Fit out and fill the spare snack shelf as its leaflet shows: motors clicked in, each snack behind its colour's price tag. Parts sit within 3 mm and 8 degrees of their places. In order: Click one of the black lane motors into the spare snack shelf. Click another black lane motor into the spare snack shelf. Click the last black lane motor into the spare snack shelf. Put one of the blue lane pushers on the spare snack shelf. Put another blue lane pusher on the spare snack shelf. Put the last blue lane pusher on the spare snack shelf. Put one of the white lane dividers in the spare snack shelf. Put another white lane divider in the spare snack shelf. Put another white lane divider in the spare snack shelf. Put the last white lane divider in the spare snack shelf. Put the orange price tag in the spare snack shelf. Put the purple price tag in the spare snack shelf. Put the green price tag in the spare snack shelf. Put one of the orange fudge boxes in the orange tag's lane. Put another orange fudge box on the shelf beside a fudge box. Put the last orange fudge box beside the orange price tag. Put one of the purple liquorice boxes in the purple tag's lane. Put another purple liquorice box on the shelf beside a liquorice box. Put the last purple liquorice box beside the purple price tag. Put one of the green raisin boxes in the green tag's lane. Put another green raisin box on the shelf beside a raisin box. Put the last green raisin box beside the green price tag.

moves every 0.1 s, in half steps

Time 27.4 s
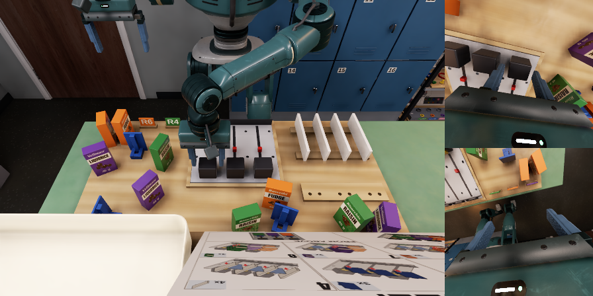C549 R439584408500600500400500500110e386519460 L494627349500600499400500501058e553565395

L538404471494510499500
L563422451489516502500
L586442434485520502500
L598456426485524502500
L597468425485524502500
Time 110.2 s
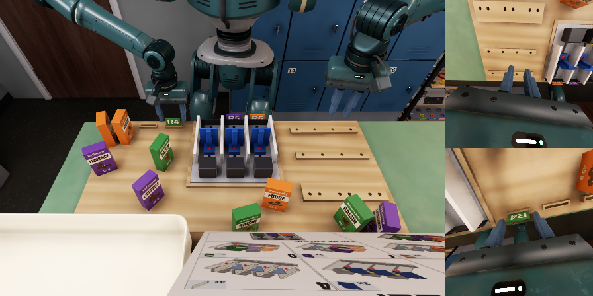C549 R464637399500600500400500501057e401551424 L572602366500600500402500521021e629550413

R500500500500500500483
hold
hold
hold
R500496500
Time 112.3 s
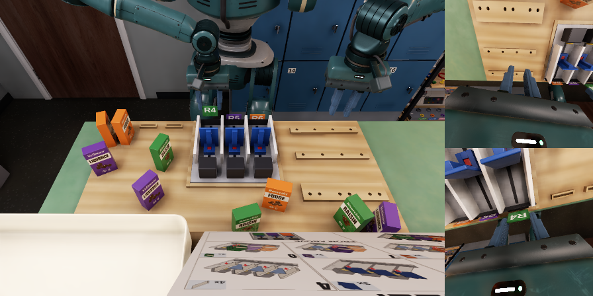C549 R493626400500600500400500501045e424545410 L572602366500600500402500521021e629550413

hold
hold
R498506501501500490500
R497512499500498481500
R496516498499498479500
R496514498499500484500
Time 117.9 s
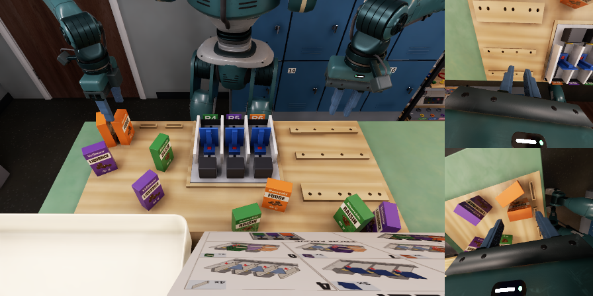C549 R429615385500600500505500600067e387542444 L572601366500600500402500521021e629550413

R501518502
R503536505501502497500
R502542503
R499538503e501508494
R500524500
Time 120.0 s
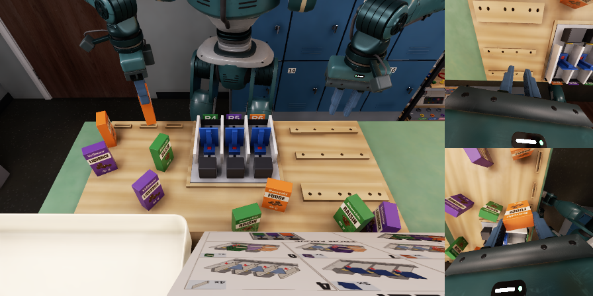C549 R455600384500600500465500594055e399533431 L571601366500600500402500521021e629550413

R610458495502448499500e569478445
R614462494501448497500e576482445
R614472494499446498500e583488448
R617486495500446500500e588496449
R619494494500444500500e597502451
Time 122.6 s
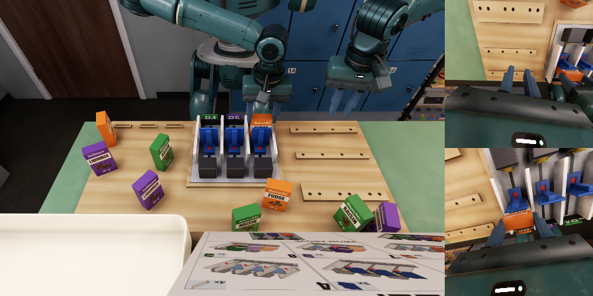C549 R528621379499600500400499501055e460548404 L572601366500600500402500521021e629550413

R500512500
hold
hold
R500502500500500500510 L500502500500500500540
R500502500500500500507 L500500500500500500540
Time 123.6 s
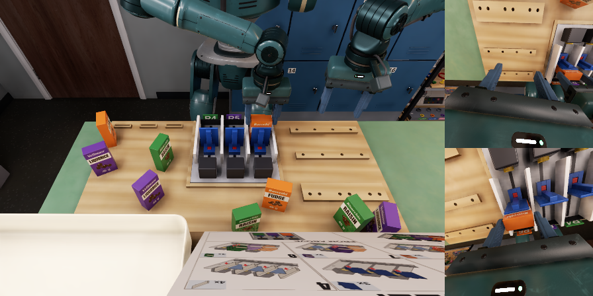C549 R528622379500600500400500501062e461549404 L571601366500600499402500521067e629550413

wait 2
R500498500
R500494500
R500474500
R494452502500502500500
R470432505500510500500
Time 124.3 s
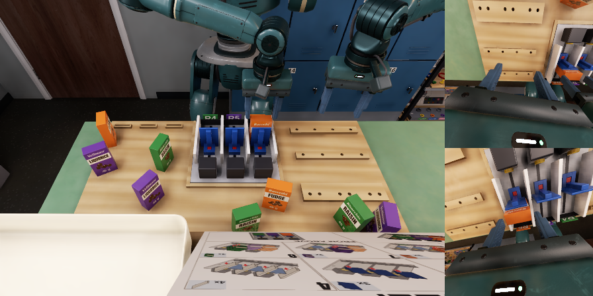C549 R527614379500600500400500502062e459546404 L572602366500600499402500521067e629550413

R442424508500518500500
R411446513502526499500
R389476518502532499500
R376492521500536500500e385474528
R375496522501538502500e389476537
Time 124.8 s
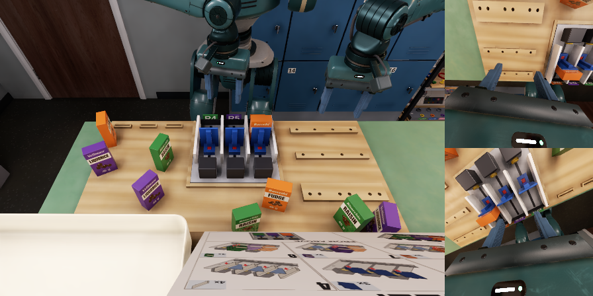C549 R500604384501600499405501530062e434536408 L571601366500600500402500521067e629550414

R379498522501538502500e391486545
R376500521501538502500e394494553
R375498522501538502500e397494562
R375496522501538502500e403496571
R376498521501536502500e409504576
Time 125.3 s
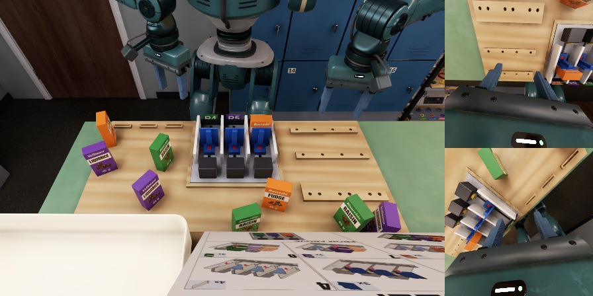C549 R467603390500600499421501561062e406534424 L571601366500600499402500521067e629550414

R376498521501536502500e416508584
R375498522501538502500e423512588
R377496523501538502500e431512593
R375496522501538502500
R375496522501536502500
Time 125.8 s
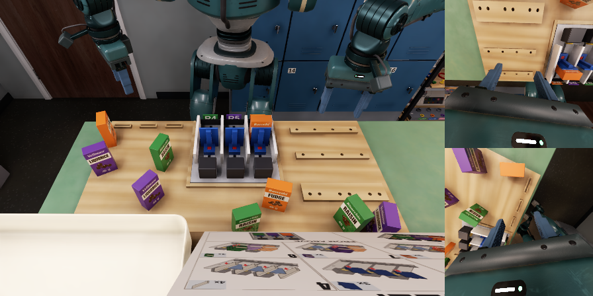C549 R434602396500600500447501585062e385537449 L571601366500600499402500521067e629550414

R379498522501536502500
R385498520501534502500
R411498516501526502500
R441498511501518502500
R470498505501510502500
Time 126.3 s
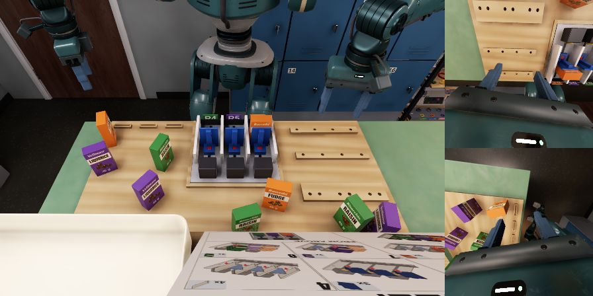C549 R411602400500600500469500595062e378545467 L571601366500600499402500521067e629550414

hold
R499500498
hold
hold
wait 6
L498500497
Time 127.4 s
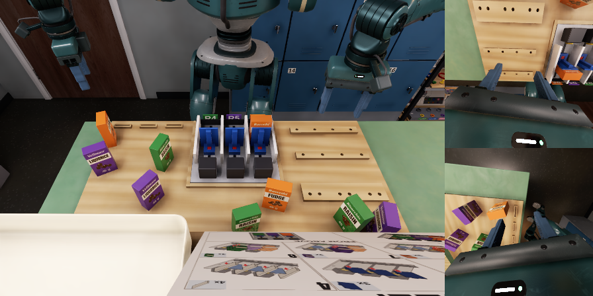C549 R410602400500600500469500595062e378545467 L571601366500600499402500521067e629550413

L482504483
L462508462500502500500
L439514437500504500500
L420518418500504500500
L411520412500504500500
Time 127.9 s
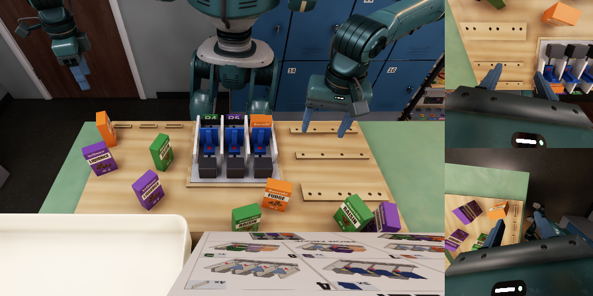C549 R410602400500600500469500595062e378545467 L557605351500600500403500523067e618548400

L409520408498504501500e398496425
Re502494499 L409522408498504501500
L415526414498504501500
L435534435
L459540457498502501500
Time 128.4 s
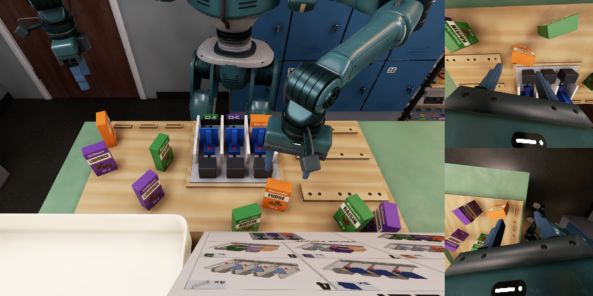C549 R410602400500600500469500595062e378544467 L536612330500600501404500526067e590550383

L482528478
hold
hold
L500500500
hold
hold
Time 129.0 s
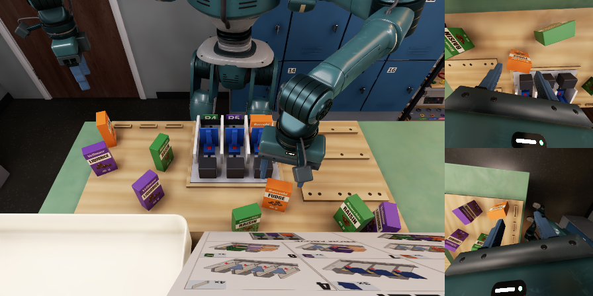C549 R410602400500600500469500595062e378544467 L534615328500600500404500527067e586552382

L500518500
L499536498499500498500
L499544498
L500540500
L500524500
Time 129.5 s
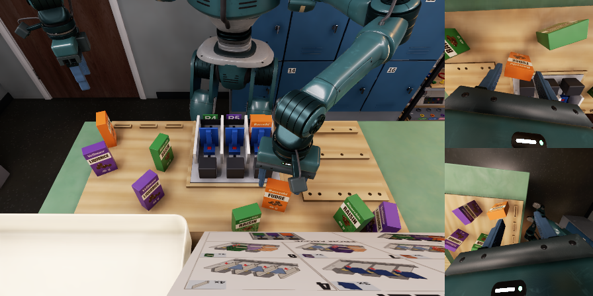C549 R410602400500600500469500595062e378544467 L534623328500600500404500527067e585556381

hold
hold
hold
L500498500498500501484
hold
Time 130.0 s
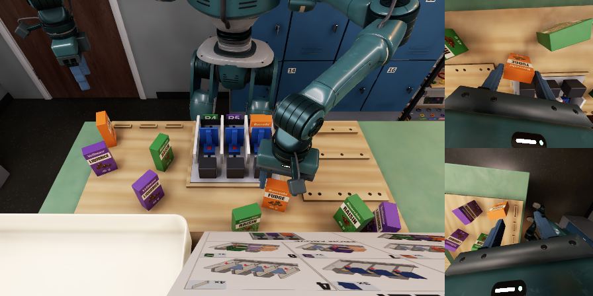C549 R410602400500600500469500595062e378544467 L534624328500600499404500527057e585557381

hold
hold
L500490500
L500468500502500499494
L499438503
L499410506500500500500
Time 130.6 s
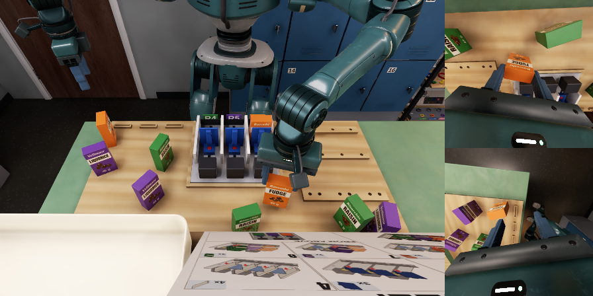C549 R410602400500600500469500595062e378544467 L534617328500600499404500527055e586553382

L498396520500498500500
L498396542500494500500
L496412564500492500500
L492428585501490502500e541458524
L490442601503486501500e539462525
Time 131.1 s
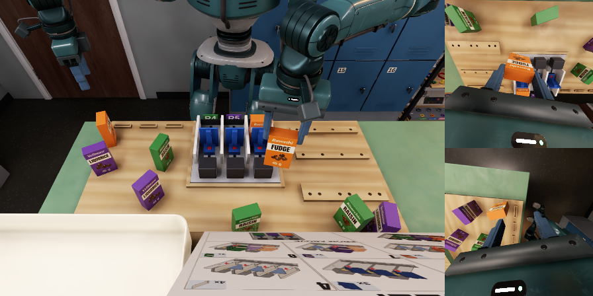C549 R410602400500600500469500595062e378544467 L533592341500600498402500521055e594541386

L492452607503486501500e537470524
L491456610502486499500e534474524
L491460610502486499500e526474522
L490470615503486501500e522478519
L491486617503486501500e518482517
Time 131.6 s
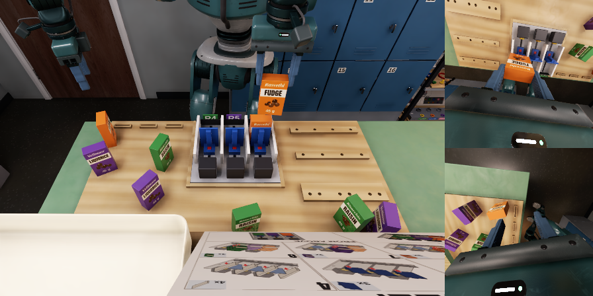C549 R410602400500600500469500595062e378544467 L531581371500600498400500509055e602534392

L491516602503486501500
L494554570503490501500
L497584540
L497602518
L499598506500498500500e497536488
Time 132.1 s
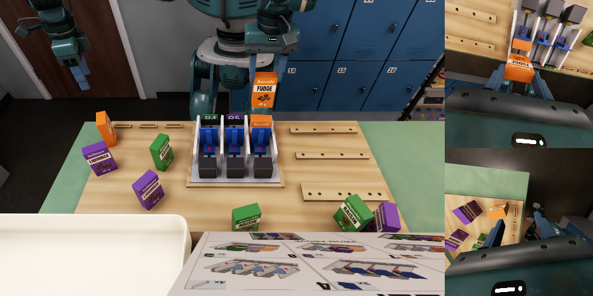C549 R410602400500600500469500595062e378544467 L529596387500600499400500501055e604539392

L499578503
L499548503
L500522500
hold
hold
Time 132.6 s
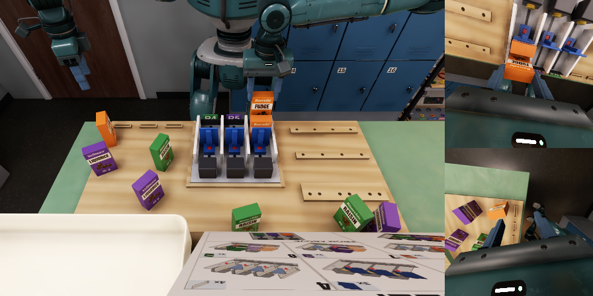C549 R410602400500600500469500595062e378544467 L529608387500600499400500501055e604543391

hold
hold
L500514496
L499530491497500499500
L499544491
L499546491
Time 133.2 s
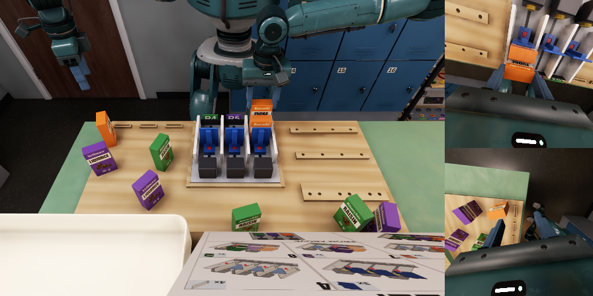C549 R410602400500600500469500595062e378544467 L529615386500600498400500501055e603546389

L500538493
L501528497
L500518500
L500512500
hold
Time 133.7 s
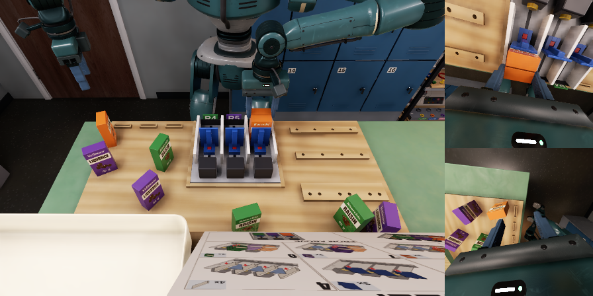C549 R410602400500600500469500595062e378544467 L529621385500600498400500501055e602550389

L500502500
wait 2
R508510483500500500505 L500502500500500500510
R518520461 L500500500500500500507
R529534437
R534546427499500498500 L500494500
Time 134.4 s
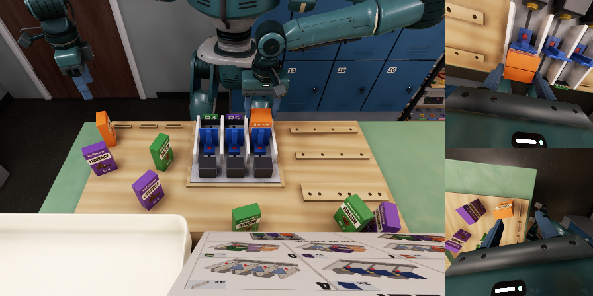C549 R414606392500600501469499595067e380543458 L529621385500600498400500501062e602550389

R528550442 L502474499
R516546466e517504459 L503454498500494500500e507472507
R507528484 L513440494500474500500
R503510493 L526438488500452500500
L537456484502434499500
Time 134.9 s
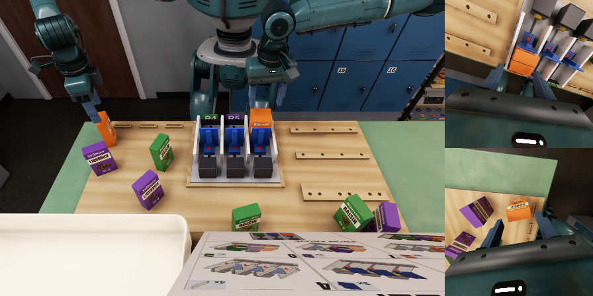C549 R418615383501600500469500595067e384544448 L532609384500600498402500482062e606544392

R500500500 L540482482502424499500
L544494479500420500500
L544494479500420500500e533496526
L542494481500418500500
L542494481500420500500
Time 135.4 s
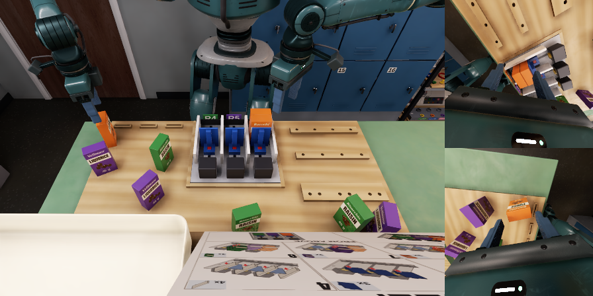C549 R418615383501600500469500595067e384543448 L542606379501600499433500425062e615543399

R500500500 L544494479502420499500
L544494479502420499500
L542494481499420498500e522500524
L542494481499420498500e523496526
L540494482500420500500
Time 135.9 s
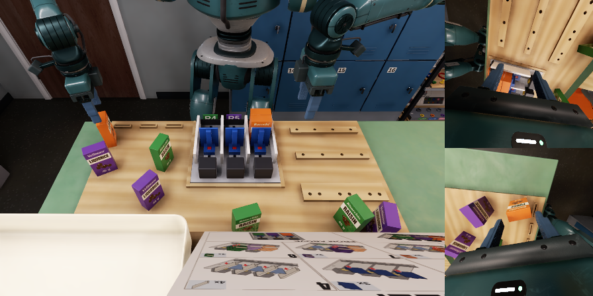C549 R418615384501600500469500595067e384544448 L555604373501600500511500401062e622544406

L542494481500418500500
L544494479499420498500
L541494479499422498500
L541494479499422498500
L540494482500426500500
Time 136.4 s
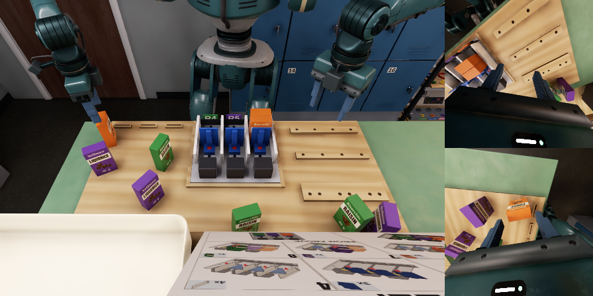C549 R418615383501600500469500595067e384544448 L567602368500600500576500435062e627547411

L531494485500442500500
L520496490499460498500e505496508
L510500496499480498500
L503500498
L500500500500500500500
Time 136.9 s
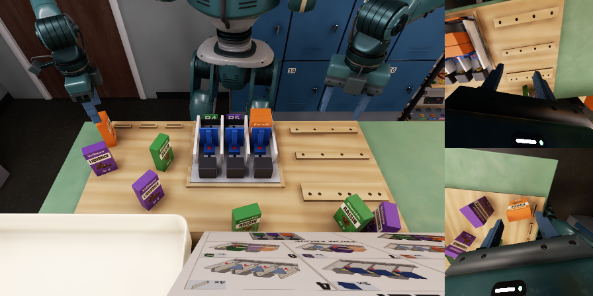C549 R418615384501600500469500595067e384544448 L572602366500600500593500462062e629547414

hold
R500504500
R501518502 L500500500
R501534502
R501542502
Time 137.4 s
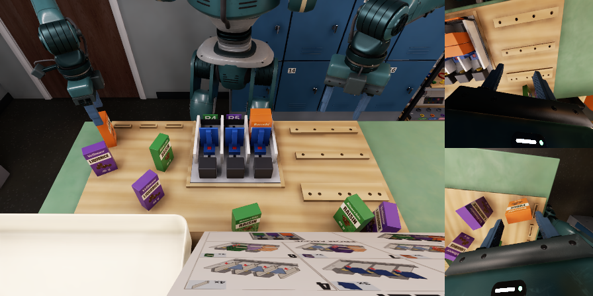C549 R418619384501600500469500595067e384545448 L572602366500600500593500462062e629547414

R500540500
R500524500
R500508500
hold
hold
R500500500499500498484
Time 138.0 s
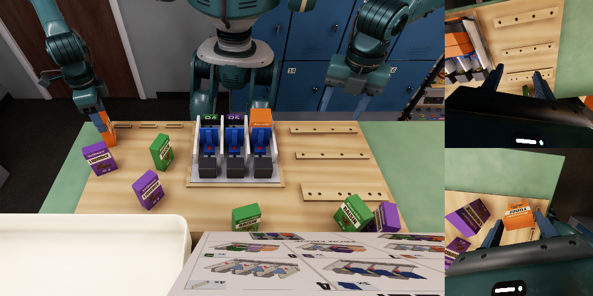C549 R418624384501600500469500595067e384547447 L572602366500600500593500462062e629547414

hold
hold
hold
hold
R500500500500500500494
R500486500
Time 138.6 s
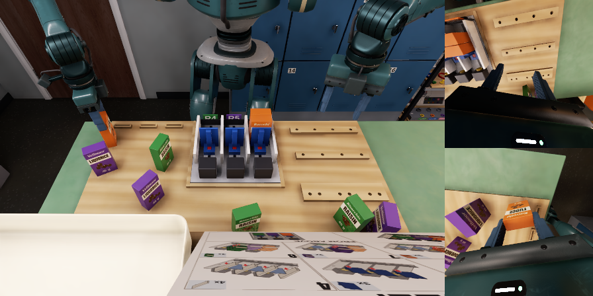C549 R418624384501600500469501595055e384547447 L572602366500600500593500462062e629547414

R500462500
R512432500498496501500
R532408501501490502500e507460500
R563410505501480502500e516458485
R597432507500470500500e528462466
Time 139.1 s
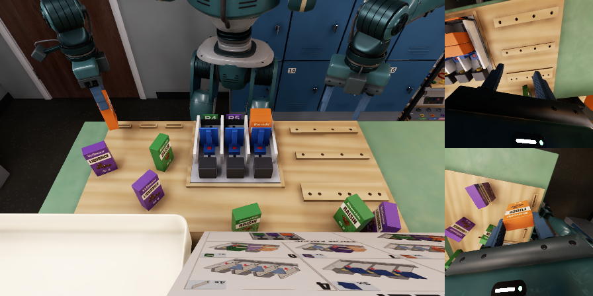C549 R428604385500600499459501591055e385540447 L572602366500600500593500462062e629546414

R618454511502462499500e537464453
R625464511502460499500
R625468511500460500500
R625470511500460500500
R628468512501460497500e570472439
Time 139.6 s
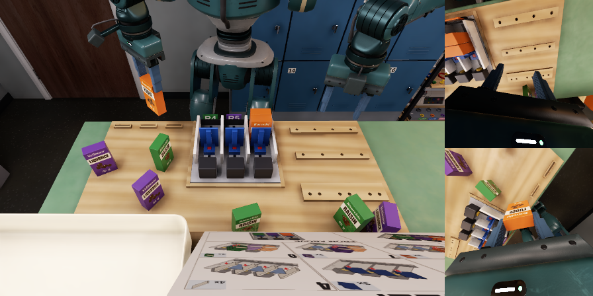C549 R461595388500600500428500570055e399532432 L572602366500600500593500462062e629547414

R625468511501460497500e577472442
R625468511500460500500e585474444
R625468511500458500500e592480447
R625468511501460497500e594484455
R625468511501460497500e600486460
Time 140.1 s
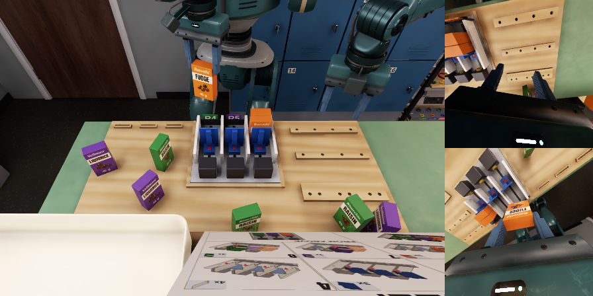C549 R495586391500600501407500538055e422525417 L572602366500600500593500462062e629547414

R625472511499460498500e608490465
R625480511500460500500e609496471
R618498511500462500500e608506477
R603526510499468498500
R574562508499476498500
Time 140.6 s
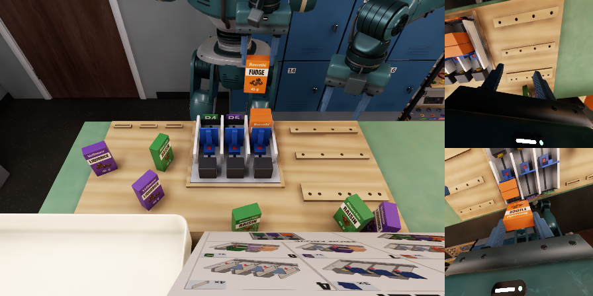C549 R526587394499600501400499505055e452526410 L572602366500600500593500462062e629547414

R535598504499488498500
R510606501499496498500
R500588500
R500556500
R500526500
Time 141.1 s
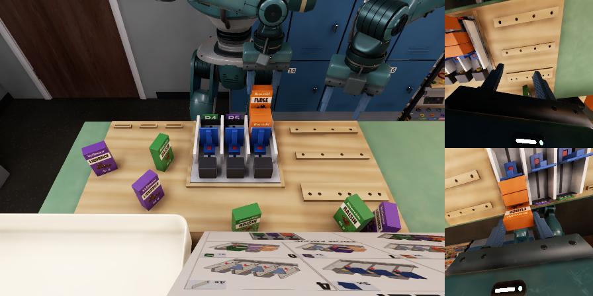C549 R529608394500600500400500501055e457537406 L572602366500600500593500462062e629547414

hold
hold
R499500498
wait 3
R500508500
R499520498
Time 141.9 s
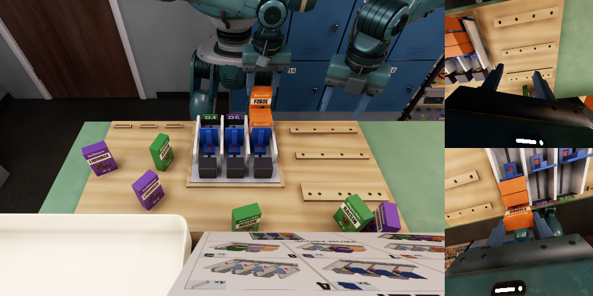C549 R529609394500600500400500501055e457538405 L572602366500600500593500462062e629547414

R500528496
R501532494
R501534497
R500532500499500498500
R498528501e502506499
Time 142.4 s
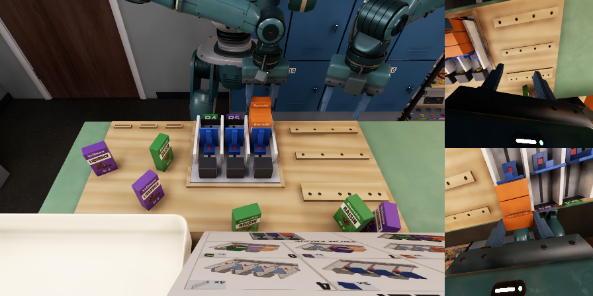C549 R529618393500600500400500501055e458542404 L572602366500600500593500462062e629547414

R498522501
R500514500
R500510500
hold
hold
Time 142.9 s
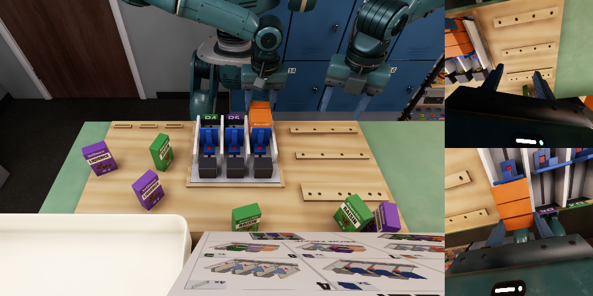C549 R528621393500600500400500502055e458543404 L572602366500600500593500462062e629547414

R500500500500500500510 L506504480494498502476
R500500500500500500507 L513506456489496505500
L522510430484494508500
R502494499 L530514408478494509500
R500476500 L534514396472492508500
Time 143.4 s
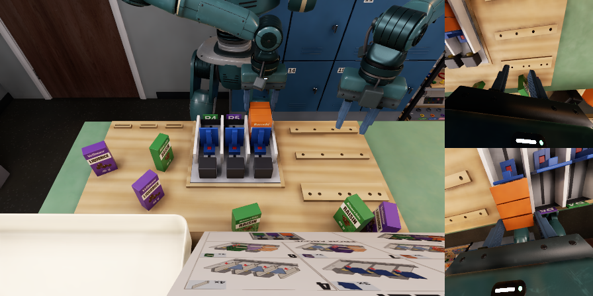C549 R528621393500600500400500502062e458543404 L576604351495599488594501466038e629548413

R494454499500502500500 L535514390470492509500
R469432500500518500500 L536514388469492510500e493506488
R443424503500538500500 L536514388468492509500e488500484
R411446504501558502500 L535516390469492508500e486504481
R387474505501572502500 L532520397471492506500
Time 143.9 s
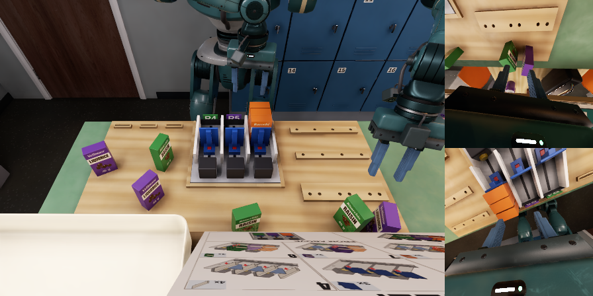C549 R517606393500600500404500527062e446533407 L585607322489592462596500473038e626550409

R378492506500576500500 L524528426477494505500
R377498507500578500500e394474541 L514532458486496504500
R373498509501580502500e397474551 L507522481
R375496508503580501500e402480559 L501510494
R377498507503578501500e404488565
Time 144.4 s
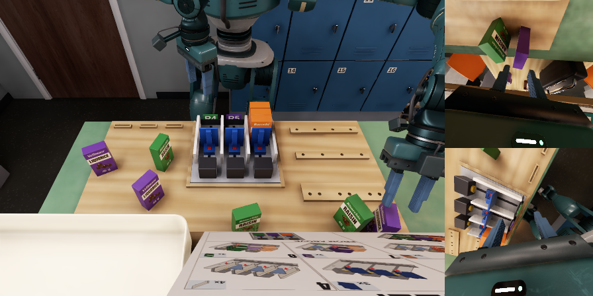C549 R484604395501600500447501585062e417526420 L589613311488587452597501476038e624553406

R375498508501580502500e408494572 L500500500
R375496508499578503500e416498577
R375496508501578502500e422504582
R377496507501578502500
R375496508501580502500
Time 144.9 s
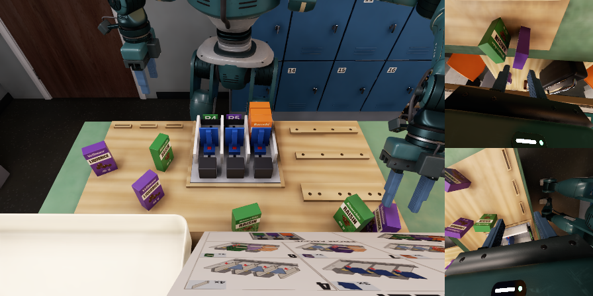C549 R451603398501600500518500598062e394526441 L589613311488587451597501476038e624553406

R375496508501580502500e437540584
R377498507501578502500e445548582
R379498507501576502500e455554575
R387496508500570504500
R409498505500556504500
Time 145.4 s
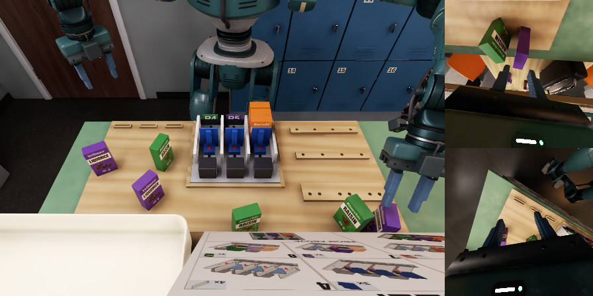C549 R418602400501600500579499562062e380538463 L589613311488587451597501476038e624552406

R438498503501538502500
R468498501501520502500
R490500499
R499500498
hold
